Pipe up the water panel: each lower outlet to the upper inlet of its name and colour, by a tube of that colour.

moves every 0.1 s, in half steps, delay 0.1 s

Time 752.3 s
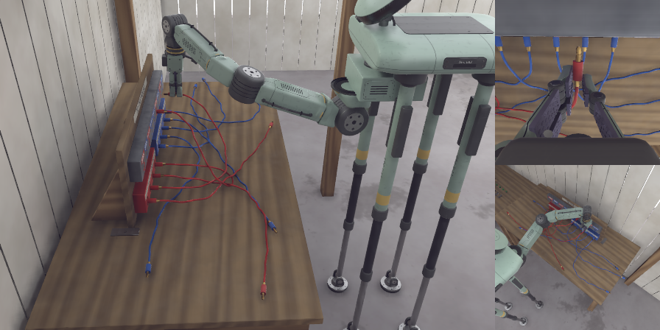C532 R433679660495600500492500600012e499644600

R482500501500494500500
R481500498e498494519
R481500498
R480500497499498502500
R479502494499496504500
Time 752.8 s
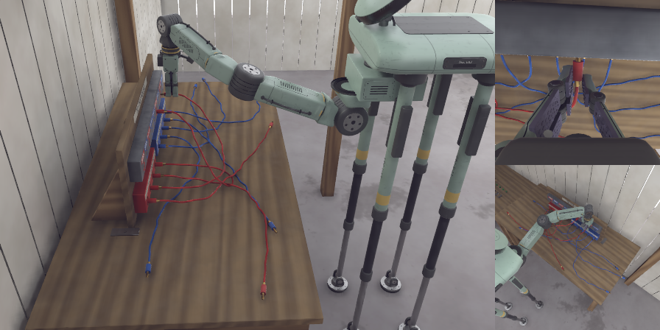C532 R428679660495600500489500599012e498644605

R475502494
R476502492499498504500
R474502491498498506500
R472502491
R473502490500496507500
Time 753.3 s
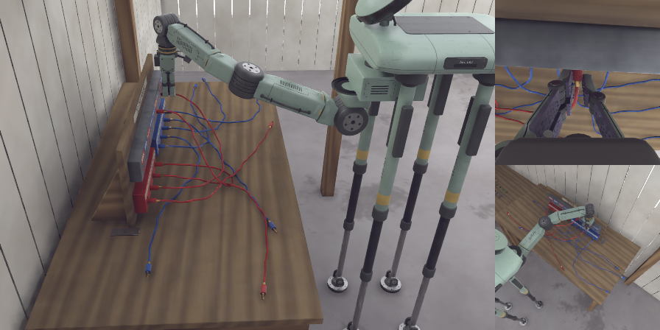C532 R426679660495600499488500599012e498644609

R477502490
hold
hold
R486502495501498506500
R494500498500500503500
R500500500
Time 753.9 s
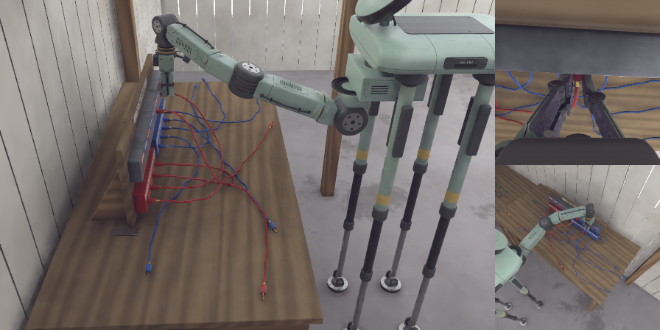C532 R425679660496600499488500599012e497645610

R504500501500500500500
R504498501
hold
hold
R504498501500500497510
R506498502500500497508
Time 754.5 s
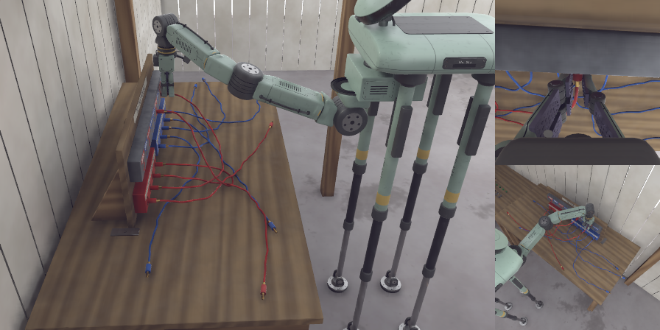C532 R425679660495600500488500599012e497644609

hold
hold
R504492501500500500510
R512476501500502500500
R529462502500510500500
